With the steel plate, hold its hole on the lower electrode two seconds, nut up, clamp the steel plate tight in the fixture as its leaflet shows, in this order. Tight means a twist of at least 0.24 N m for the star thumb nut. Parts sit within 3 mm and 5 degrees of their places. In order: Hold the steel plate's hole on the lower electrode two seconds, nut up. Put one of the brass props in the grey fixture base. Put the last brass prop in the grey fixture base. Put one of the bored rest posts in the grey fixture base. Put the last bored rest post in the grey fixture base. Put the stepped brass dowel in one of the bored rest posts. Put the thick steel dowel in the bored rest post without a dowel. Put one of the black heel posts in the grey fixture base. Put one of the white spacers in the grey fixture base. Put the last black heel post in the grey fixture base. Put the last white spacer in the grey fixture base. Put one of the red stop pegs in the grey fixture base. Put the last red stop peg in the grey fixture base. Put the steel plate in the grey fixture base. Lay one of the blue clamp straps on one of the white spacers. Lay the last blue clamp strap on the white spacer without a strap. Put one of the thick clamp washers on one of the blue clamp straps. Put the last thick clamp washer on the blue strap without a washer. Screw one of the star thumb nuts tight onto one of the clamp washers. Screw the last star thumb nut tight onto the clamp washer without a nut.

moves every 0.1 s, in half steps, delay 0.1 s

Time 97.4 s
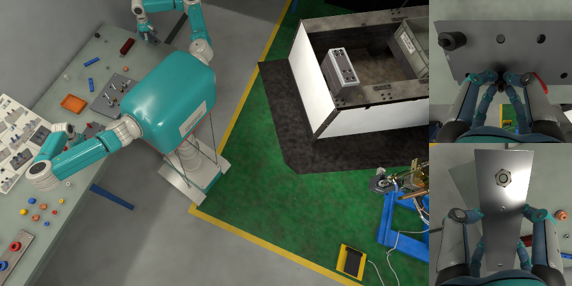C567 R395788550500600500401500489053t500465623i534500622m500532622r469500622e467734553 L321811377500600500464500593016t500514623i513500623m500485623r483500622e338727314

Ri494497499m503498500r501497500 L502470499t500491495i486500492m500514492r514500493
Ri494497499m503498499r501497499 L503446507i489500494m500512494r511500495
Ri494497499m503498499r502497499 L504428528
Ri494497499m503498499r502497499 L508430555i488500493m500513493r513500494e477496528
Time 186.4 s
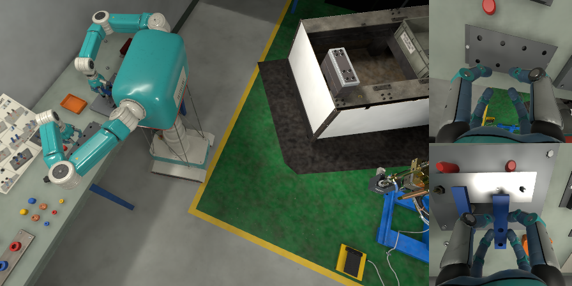C567 R338797460500600500407500463028t500480622i521500623m500521622r479500622e348745531 L317789380499600500444499583039t500526623i527500623m500473623r473500623e353734317

hold
hold
hold
R502496499
R502500499
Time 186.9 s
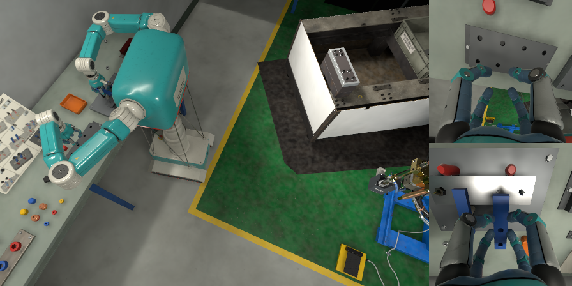C567 R338797460500600500407500464028t500480622i521500623m500521622r479500622e348745531 L317789380499600500444499583039t500526623i527500623m500473623r473500623e353734317

R503504497498498500500
R503506497
R502508499
R502506500
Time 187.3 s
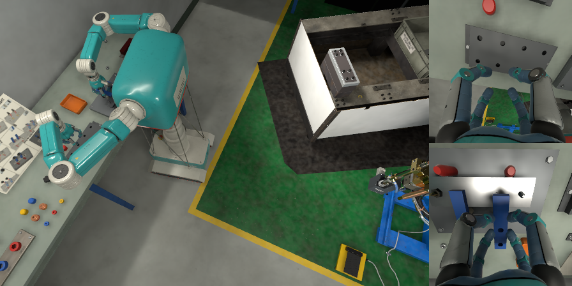C567 R338799459500600499407500463028t500480622i521500623m500521622r479500622e348747531 L317789380499600500444499583039t500526623i527500623m500473623r473500623e353734317

R502496500
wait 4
Rt500520489m501471482
Rm501471482
R500494500m501471482
R500492500i470500481m501471482
Rm501471482
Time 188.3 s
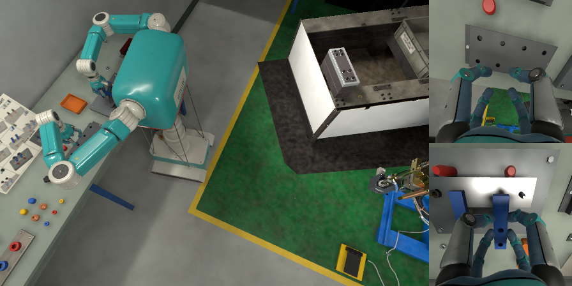C567 R338799459500600499407500463028t500480622i521500623m500521622r479500622e348747531 L317789380499600500444499583039t500526623i527500623m500473623r473500623e353734317

R502494500502502500500m502471482
R502498500m502471482
R502504500m502471482r528500482
R502506500m502471482
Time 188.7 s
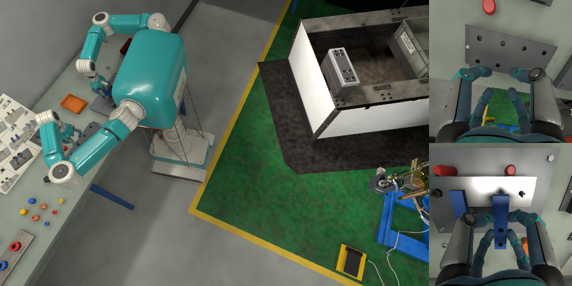C567 R338799459500600500407500464028t500480622i521500623m500521622r479500622e348747531 L317789380499600500444499583039t500526623i527500623m500473623r473500623e353734317

R502496500m502471482
Rm502471482
Rm502471482
Rm502471482
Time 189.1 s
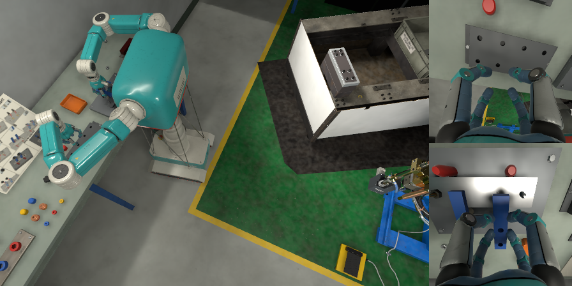C567 R338799459500600500407500464028t500480622i521500623m500521622r479500622e348747531 L317789380499600500444499583039t500526623i527500623m500473623r473500623e353734317

Rm502471482
Rm502471482
Rm502471482
R500492500m502471482
R500490500m502471482
Rm502471482
R502496499m502471482
R502500499501500502500m502471482
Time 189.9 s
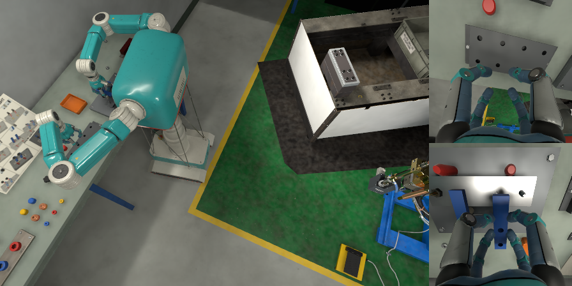C567 R337799459500600500407500464028t500480622i521500623m500521622r479500622e348747531 L317789380499600500444499583039t500526623i527500623m500473623r473500623e353734317

R502506500m502471482
R502506500m502471482
R502496500m502471482
Rm502471482
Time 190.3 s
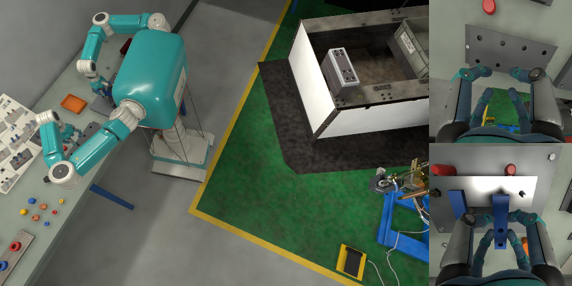C567 R338799459499600500407499464028t500480622i521500623m500521622r479500622e348747531 L317789380499600500444499583039t500526623i527500623m500473623r473500623e353734317

Rm502471482
Rm502471482
Rm502471482
Rm502471482
Rm502471482
R504494499500498500500m502471482
R506494499m502471482
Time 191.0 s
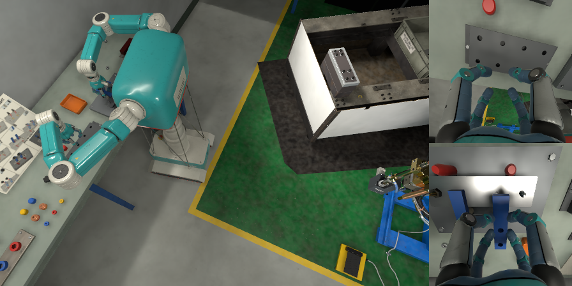C567 R338799459499600501407500463028t500480622i521500623m500521622r479500622e348747531 L317789380499600500444499583039t500526623i527500623m500473623r473500623e353734317

R504498501m503471482
R502502500m503471482
R500504500m503471482
R500504498m503471482
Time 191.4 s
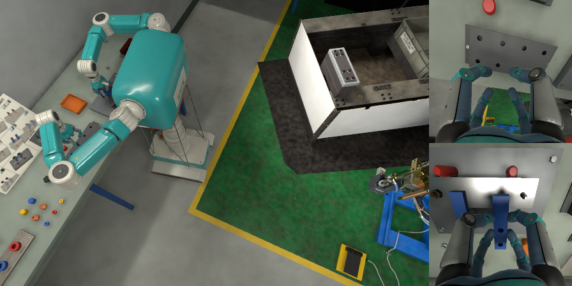C567 R338800459499600501407500463028t500480622i521500623m500521622r479500622e348747531 L317789380499600500444499583039t500526623i527500623m500473623r473500623e353734317

R502506499m503471482
R502506500m503471482
R502506500m503471482
R502506500m503471482
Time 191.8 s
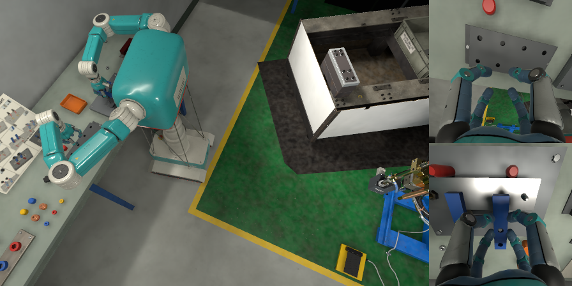C567 R338802459499600501407500463028t500480622i521500623m500521622r479500622e348749531 L317789380499600500444499583039t500526623i527500623m500473623r473500623e353734317

R502506500m503471482
R502506500m503471482
R502506499m503471482
R502506499m503471482
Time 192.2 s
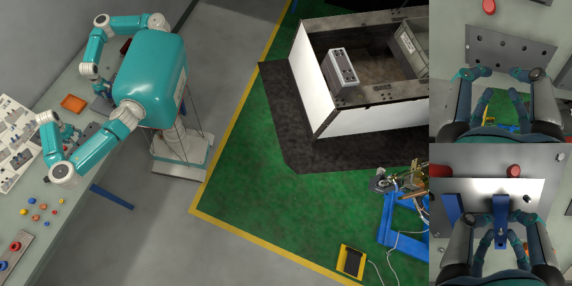C567 R338805459499600501407500463028t500480622i521500623m500521622r479500622e349750531 L317789380499600500444499583039t500526623i527500623m500473623r473500623e353734317

R502506500m503471482
R502504500m503471482
R502496500m503471482
Rm503471482
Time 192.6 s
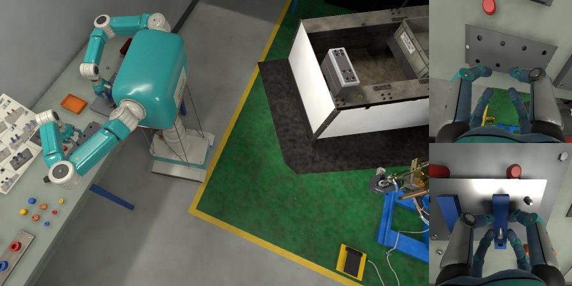C567 R338806459499600500407500463028t500480622i521500623m500521622r479500622e349751531 L317789380499600500444499583039t500526623i527500623m500473623r473500623e353734317

Rm503471482
Rm503471482
Rm503471482
Rm503471482
Rt500514493i478500488m502478488r521500488
R500498500t500504498i493500497m501493497r507500497
Rt500499500i501500500m500501500r499500500
Rt500498500i502500500m500502500r498500500
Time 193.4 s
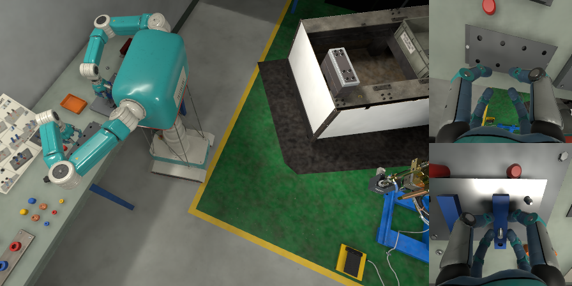C567 R338806459499600500407500463031t500478623i523500623m500522623r477500623e349751531 L317789380499600500444499583039t500526623i527500623m500473623r473500623e353734317

Rt500497500i503500500m500503500r497500500
Rt500496500i504500500m500504500r496500500
Rt500487500i513500500m500513500r487500500
Rt500487500m500513500r487500500
Rt500492500i508500500m500509500r491500500
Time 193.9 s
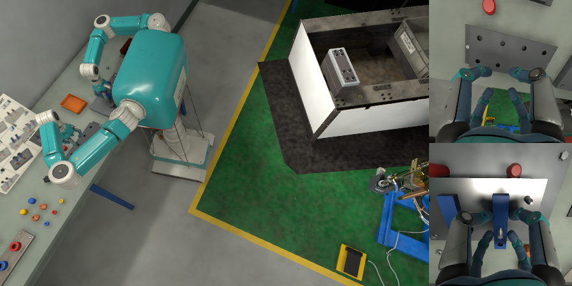C567 R338806459499600501407500463053t500467623i532500623m500532623r467500623e349751531 L317789380499600500444499583039t500526623i527500623m500473623r473500623e353734317

Rm500503500r497500500
Ri502500500
R502494499
hold
R502494500i500500501
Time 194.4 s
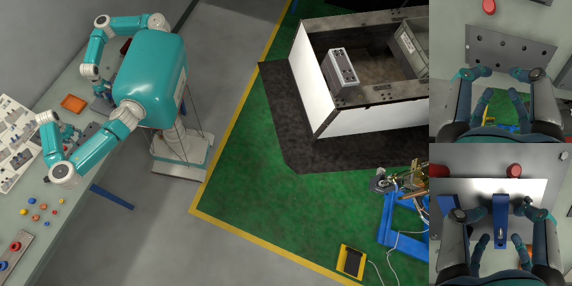C567 R338806459499600501407500463058t500464623i536500623m500536623r464500623e349750530 L317789380499600500444499583039t500526623i527500623m500473623r473500623e353734317

R502490500i499500500
R501472502i499500500
R497458512t500505500i495500500m500496500r504500500
R490460545t500512500i488500500m500489500r511500500
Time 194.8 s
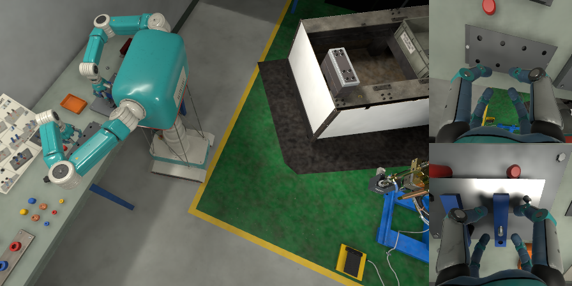C567 R338801460499600500407499463057t500465623i535500623m500535623r465500623e348748532 L317789379499600500444499583039t500526623i527500623m500473623r473500623e353734317

R481468580m500489500r511500500
R475480607t500503499i494500498m500495499r505500499
R472492621t500511496i483500494m500484494r516500494
R469496622t500502499i497500499m500497499r503500499
